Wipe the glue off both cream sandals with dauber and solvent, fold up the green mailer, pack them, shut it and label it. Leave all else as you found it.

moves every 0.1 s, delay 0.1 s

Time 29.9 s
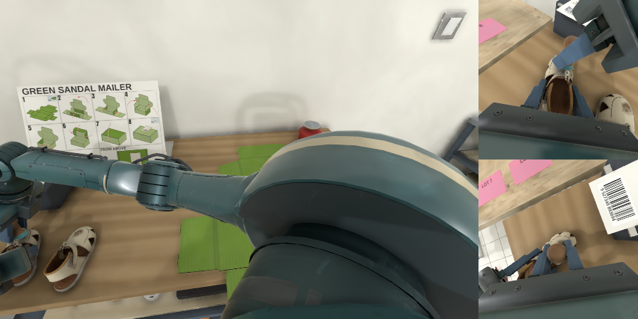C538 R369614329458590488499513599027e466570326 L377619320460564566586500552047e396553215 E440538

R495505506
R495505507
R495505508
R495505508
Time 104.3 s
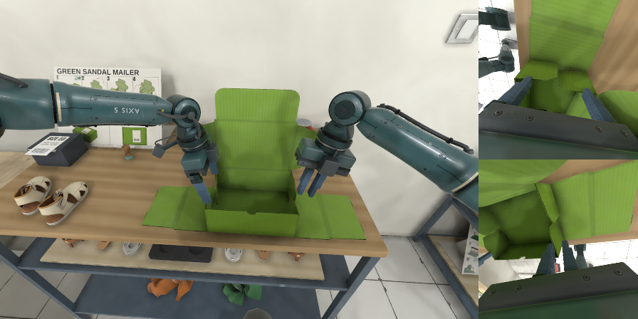C538 R546598346480598494598520491025e604560293 L484603357521598498509500600098e417526313 E504538

R555507504504501492537
R553510504505501492500
R546522504504499494500
R537535503502497497500
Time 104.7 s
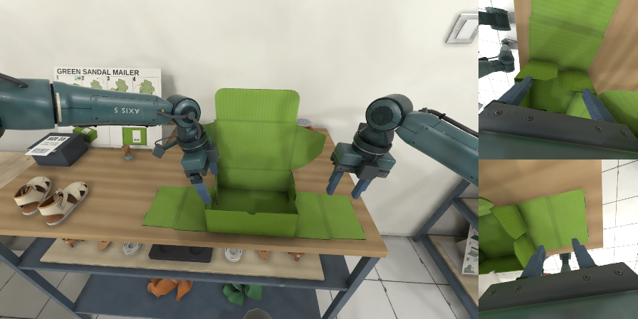C538 R569603347490599500599510492061e614559285 L484603357521598498509500600098e417526313 E504538

R526544502500496498500
R517546501500496499500
R507539501500497500500
R502529501
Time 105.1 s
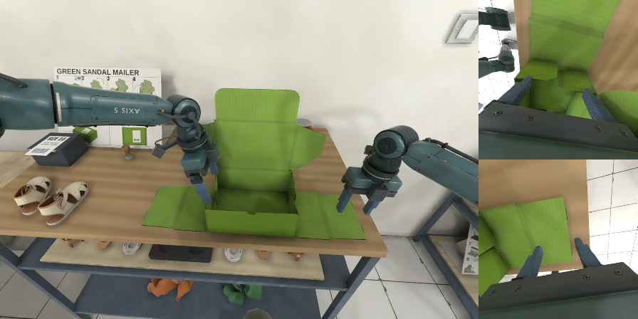C538 R577621347491600500600509497062e615565281 L484603357521598498509500600098e417526313 E504538

R499515501
hold
R500504501500500500500
hold
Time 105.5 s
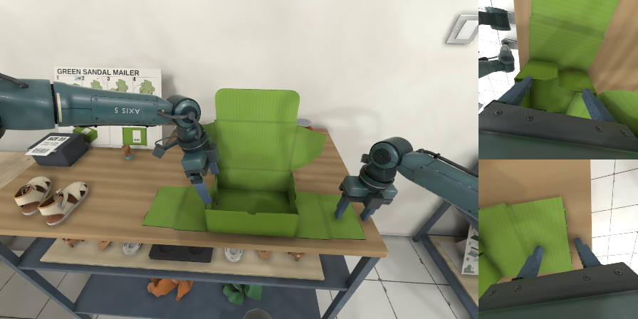C538 R577624348492600500600508498062e615566281 L484603357522598498509500600098e417527313 E504538

R498504501
R493503504500499501500
R487502507
R487502507
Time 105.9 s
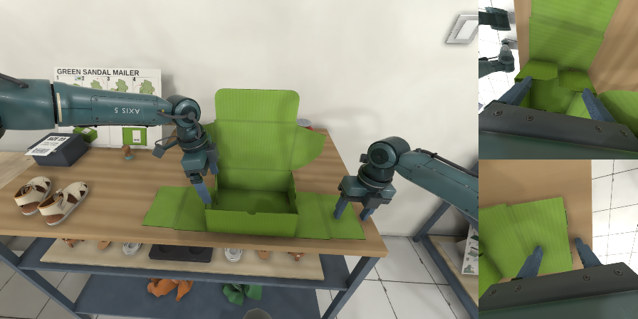C538 R575624349492600500600508498063e613566283 L484603357521598498509500600098e417527313 E504538

R492501505502499502500
R496497503508500502500
R497493503514502503500e517496482
R496489503516505507500
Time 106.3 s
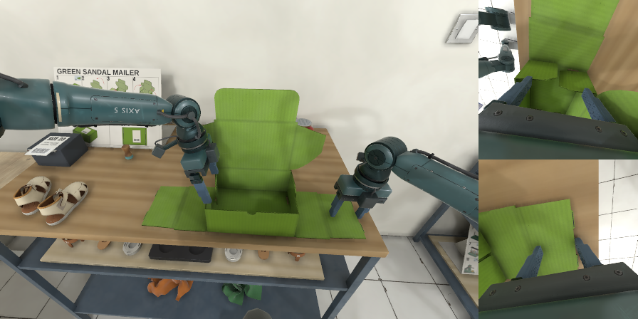C538 R574623350491599510600509497063e616566279 L484603357521598498509500600098e416526313 E504538

R496488503514508511500
R495488502509507516500
R494487502504505519500
R490487502500502520500
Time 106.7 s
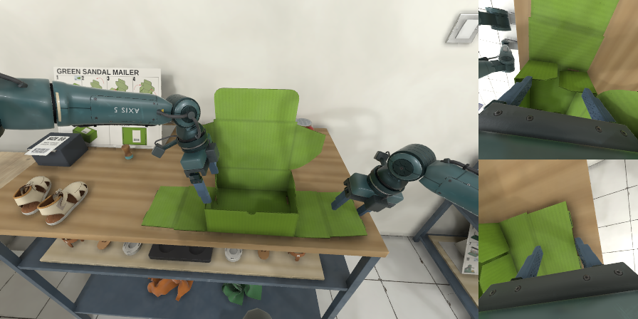C538 R573618350474593526595529490064e622565270 L484603357521598498509500600098e416526313 E504538

R486488502497498520500
R481491501495495520500
R477494501494493520500
R476497502494492519500
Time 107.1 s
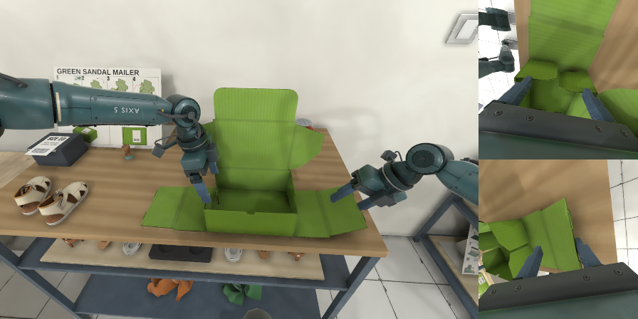C538 R568614351449584518584553492063e621568271 L484603357521598498509500600098e417526313 E504538

R474499503493492517500
R470498503494494513500
R468493503496496509500
R473483502
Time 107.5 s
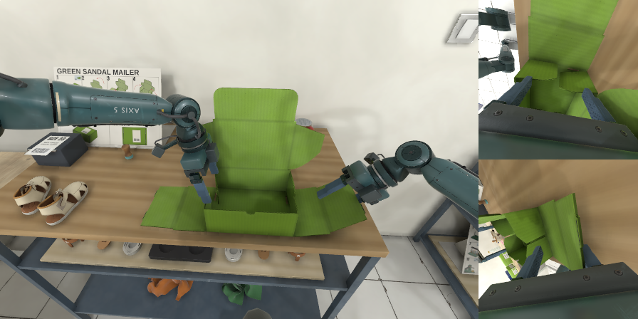C538 R556612351432573506573568494062e615572277 L484603357521598498509500600098e417526313 E504538

R478475502499499498500
R478474502499500493500e496485514
R475478503499500490500
R474484503499500486500
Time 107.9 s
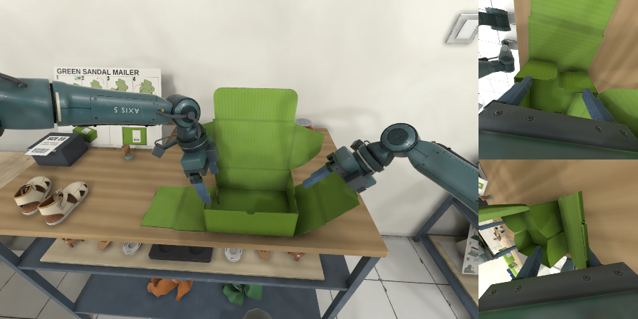C538 R546602352438578505578562494063e612567283 L484603357521598498509500600099e417526313 E504538

R474490503499500483500
R474494503499500482500
R476496503498501481505
R478493502498501483500
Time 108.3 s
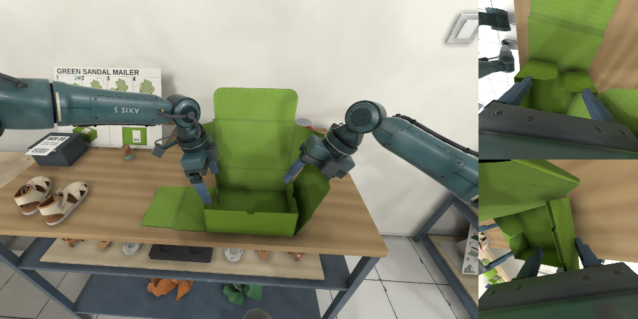C538 R535598353461592503592539493068e603561294 L484603357521598498509500600098e417526313 E504538

R479490502499500486500
R477491502499500491500
R474496502499500496494
R478509502500500499500
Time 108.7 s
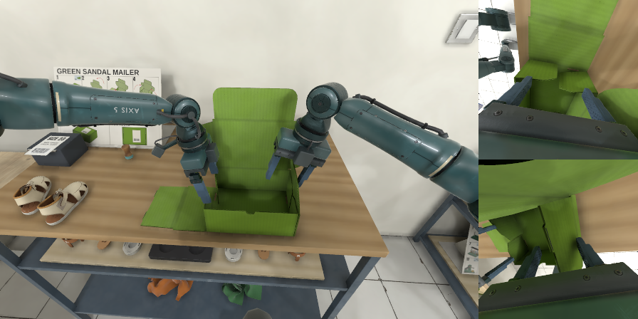C538 R526595354476597502597524492064e592556302 L483603357521598498510500600098e416526313 E504538

R482518502500499500500
R490517501
hold
hold
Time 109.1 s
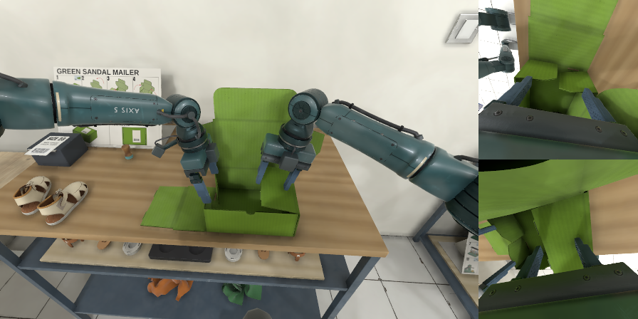C538 R522599354477597502597523492063e589557303 L484603357521598498510500600098e417526313 E504538

R500505501500500503470
R503506501500500504500
R504506501500499505500
R502506501500499505460
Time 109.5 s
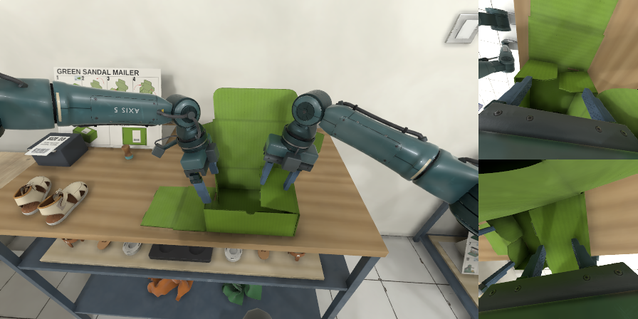C538 R523599354475597502596525492042e591558302 L484603357521598498510500600098e416526313 E504538

R501506501500499499465
R502506500499499493500e495493504
R501506500499500490500
R502506500499500489500
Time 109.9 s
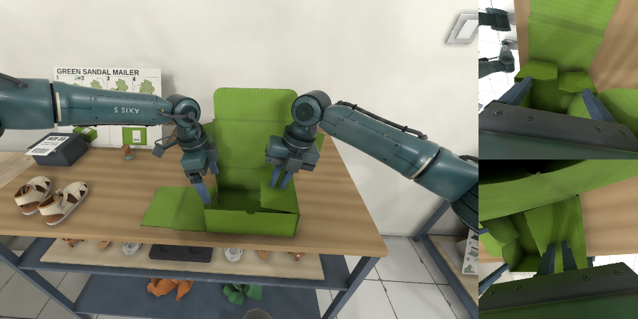C538 R525600354484599501598516493006e589556303 L484603357521598498510500600098e417526313 E504538

R503505500499500488500
R504505500499500487500
R504504500498500484500
R502502500498500483530
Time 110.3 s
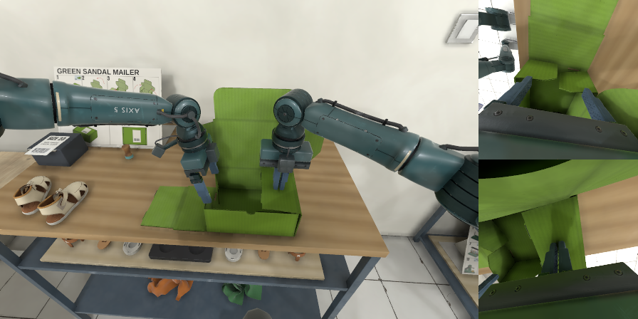C538 R526601354507600500599493493004e582552307 L484603357521598498510500600098e417526313 E504538

R503501500499500489500
R506501500
R508501500
R507500500500500500540
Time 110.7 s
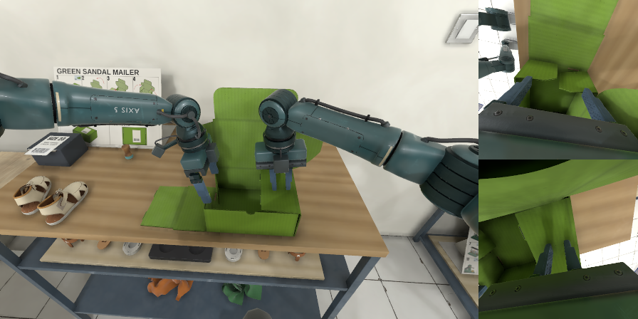C538 R529601354514599499599486493032e579551308 L484603357521598498510500600098e416526313 E504538

R508501500500500501540
R508501501500500502539
R508501501500500503500
R508501501500500503500
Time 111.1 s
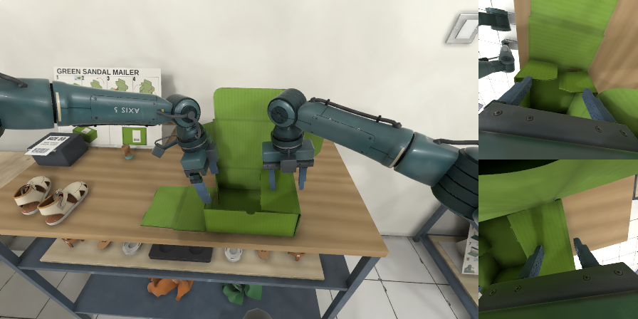C538 R532601353511599499599489492068e584551306 L484603357521598498510500600098e417526313 E504538

R508501500500500502500
R508502500500500503500
R506505500500500509500
R504507500501500515500
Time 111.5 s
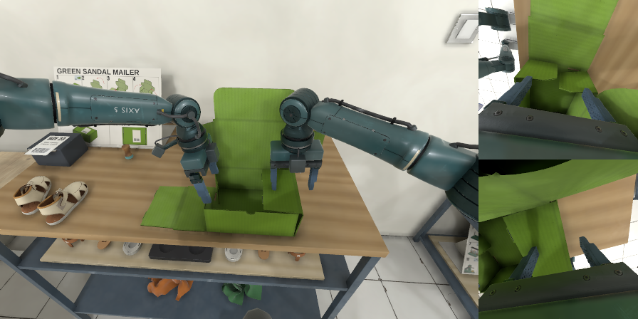C538 R535601353504600500600496492080e589553304 L484603357521598498510500600098e417526313 E504538

R502507501501500518500
R501507501501500518486e523511485
R495506501501500512500
R489505502
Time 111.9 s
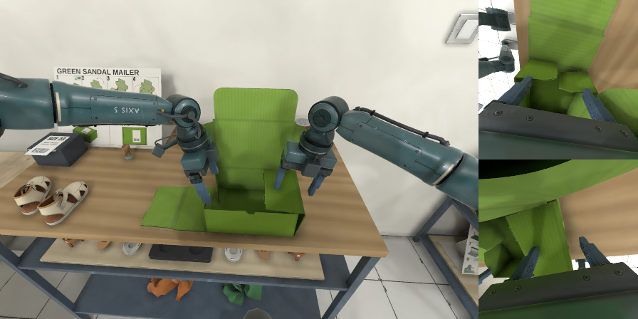C538 R535603353480598502598520493070e597558299 L484603357521598498510500600098e416526313 E504538

R485506502
R484506502
R489505501
hold
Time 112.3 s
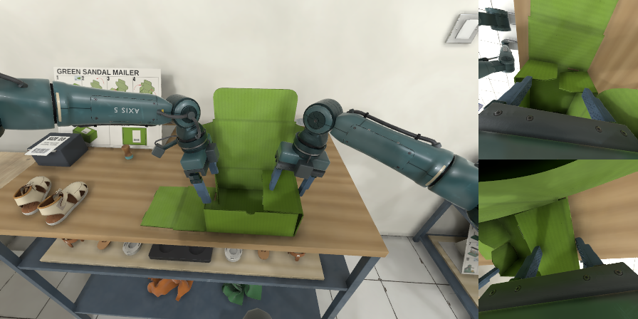C538 R530604354479598502597521492067e594558300 L484603357521598498510500600098e417526313 E504538

hold
hold
R497513503502500500497
R497521505505501499493
R499529507507501498500
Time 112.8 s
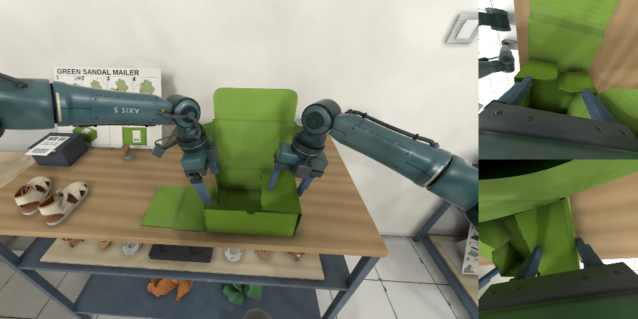C537 R530605354478597504597522493066e595560300 L484603358521598498509500600098e417527314 E504538

R501531508507501497488
R504524506506502496500
R504523504504501493491
R505522503502500487500
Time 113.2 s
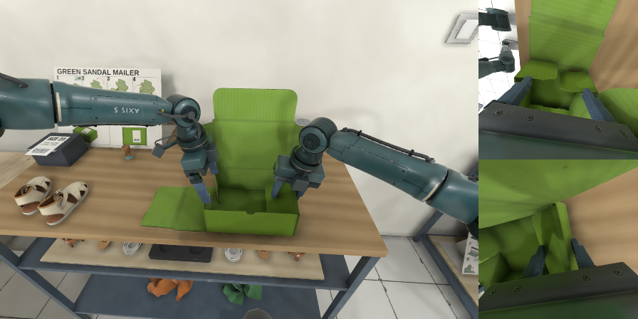C538 R532615356484598514598517493046e595563299 L484603357521598498510500600099e417526313 E504538

R506518502500501484460
R507509501499501488460
R506503501500500494463
R506502500
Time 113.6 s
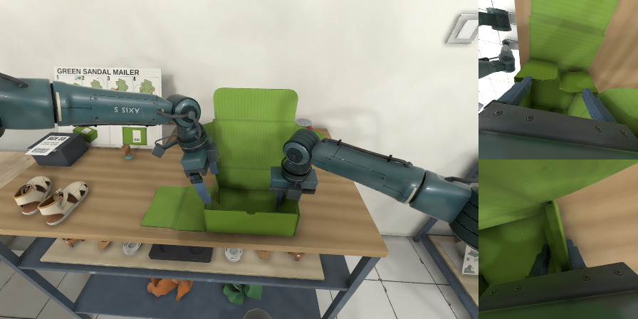C538 R534620356501599514600500493031e591563301 L484603357521598498510500600099e417526313 E504538

R507502500500500497500
R507502500
R507503500499501496500
R506503500
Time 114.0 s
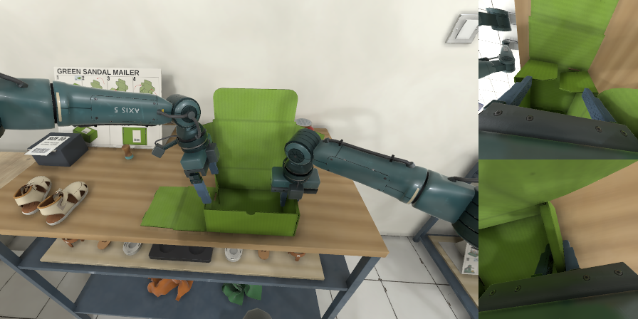C538 R536620356502599515600499493011e592562300 L484602357521598498510500600099e417526313 E504538

R504503500499500496500
R505503500
hold
hold
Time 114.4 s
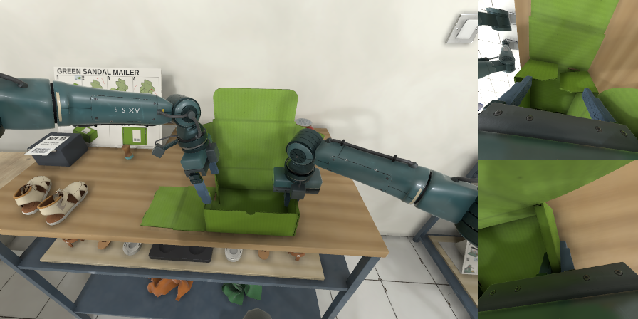C538 R536620356502599515600499494009e593562300 L484603357521598498510500600099e417526313 E504538

R503504500499501496505
R502506501
R502510501
R502515501
R502519500
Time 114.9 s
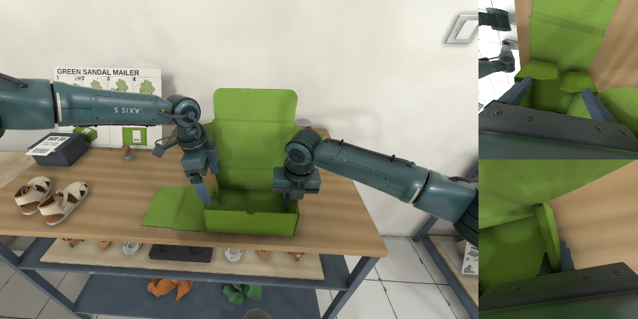C538 R536620357503599515600498493010e592563301 L484603357521598498510500600099e417526313 E504538

R502522500498501496500e494503502
R502521500
R502523500
R502523500
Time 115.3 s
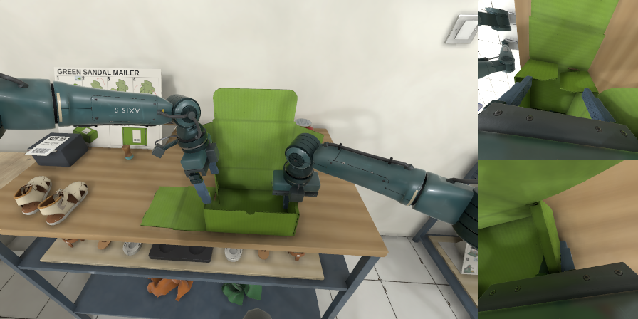C537 R536623357502599515600499493010e592563301 L484602358521598498509500600098e417527314 E504538

R502521500
R502515500499501498500
R501508500499501499500
R501507500
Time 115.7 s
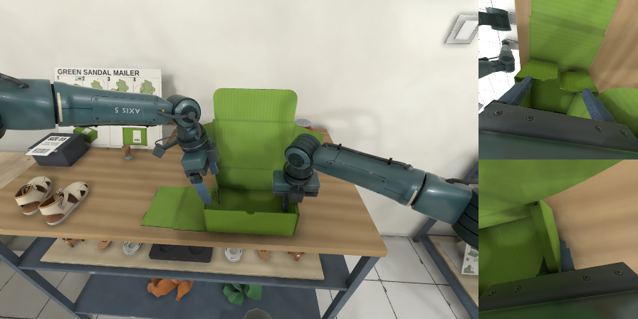C537 R536623357502599515600499493009e592563301 L484602357521598498510500600098e417526313 E504538

hold
hold
R501506501500500499490 L496496500501504501464
L492484500501508501500e495489496
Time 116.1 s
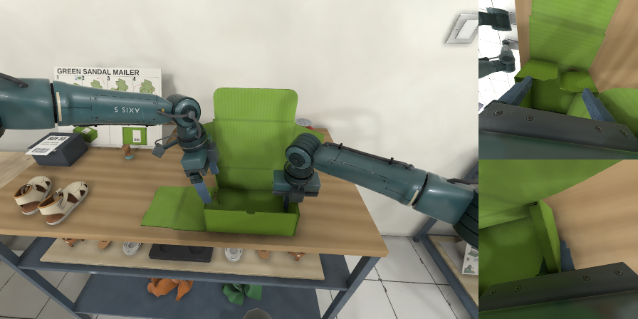C538 R536623356502599514600499493009e592563300 L483602357521598497512500599096e416526313 E504538

L490484501503513501500
R501506500 L488493500503517501500
L486500501503518501500
L485501501503519501500
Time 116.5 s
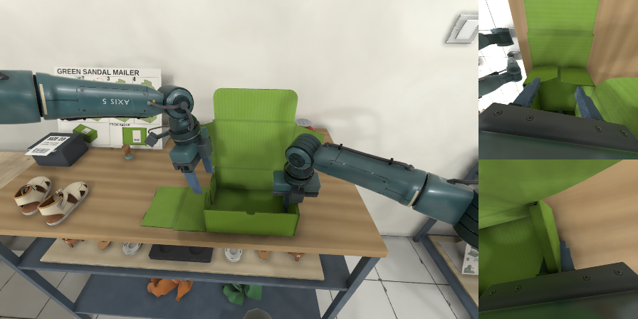C538 R536623356502599514600499493009e592563300 L478598357519598497534496594062e413524311 E504538

L485501501503519501500
L486501501502519501500
L486501501502519501500
L485502501503519501500
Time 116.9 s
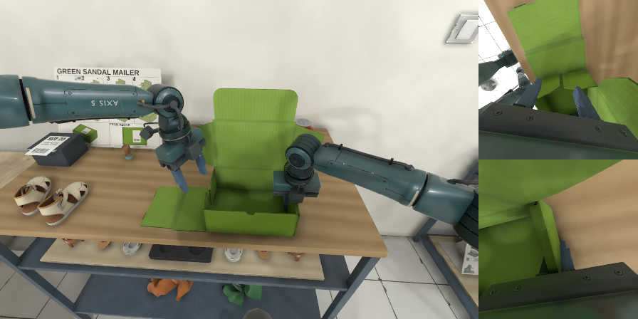C538 R536623356502599514600499493009e592563300 L472598357517599496559493580062e409526309 E504538

L485502501503519501500
L485502501503519501500
L485501501503519501500
L485501501502519501500e494499496
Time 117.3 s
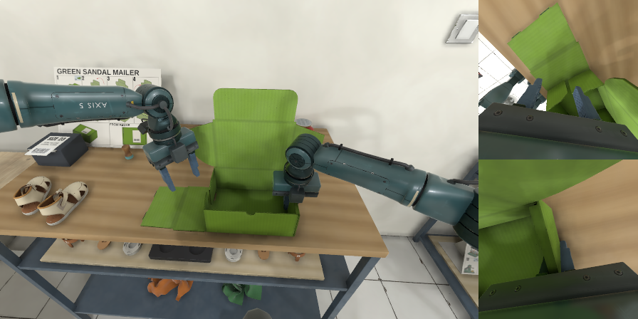C538 R536623356502599514600499493009e592563300 L465598357514599497579491560062e405527307 E504538

L485501501502519501500
L486501501503519501500
L486502501503519502500
L486503501503519502500
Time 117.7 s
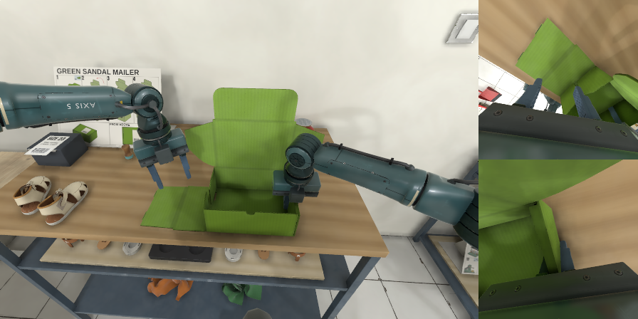C538 R536623356502599514600499493009e592563300 L459598357511599497593490535062e402527306 E504538

L487503501503518501500
L487504501502518501500
L488505501502519501500
L488508502503519501500
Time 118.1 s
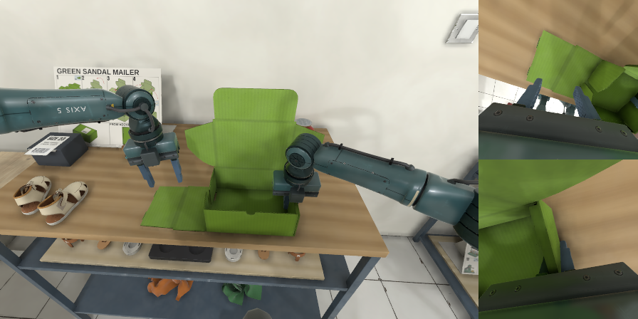C538 R536623356502599514600499493009e592563300 L453600358509600498599491507062e399529304 E504538

L484517502502516501500
L480528502501512501500e494509497
L480540503500508500500
L485545503500505500500
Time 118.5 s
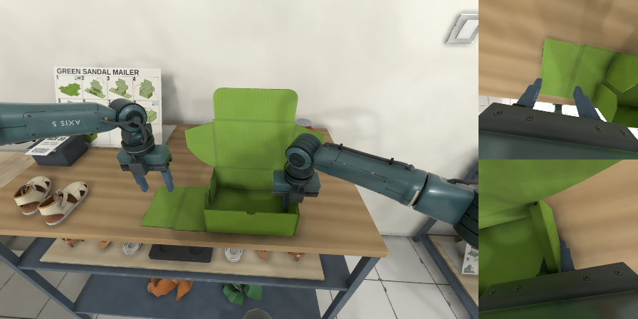C538 R536623356502599514600499493009e592563300 L446611359509600499599491488062e397533303 E504538

L492540502500503500500
L498529501
L500516501
hold
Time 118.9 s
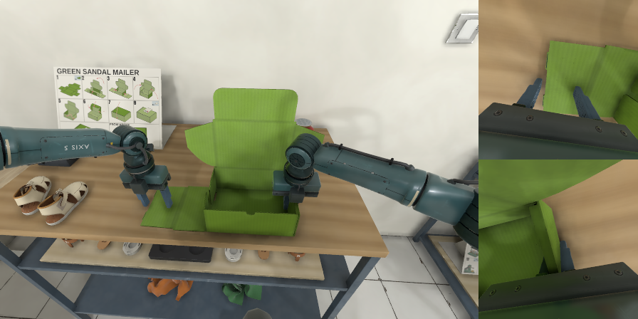C538 R536623356502599514600499493009e592563300 L444623359508600499599492485062e398540304 E504538

hold
L506503501
L511503501
L512502501500500499500
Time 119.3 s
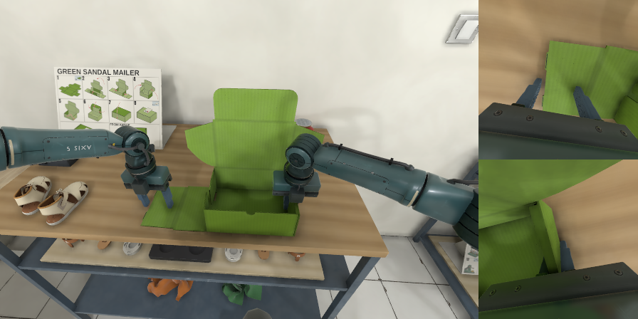C538 R536623356502599514600499493009e592563300 L445623359507600499599493486063e399539305 E504538

L508502500501500498500
L505498500507499497500
L504494501513498495500
L505490501514496491500
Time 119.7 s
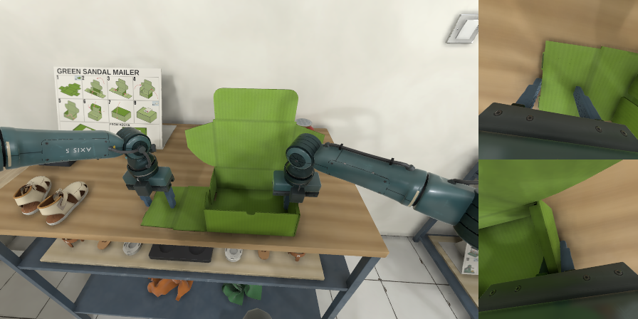C538 R537623356502599514600499493009e592563300 L446622359509599509599492487063e395538302 E504538

L505489502511493487500
L505489501506493484500
L506488501502495483500
L509487500498497482500
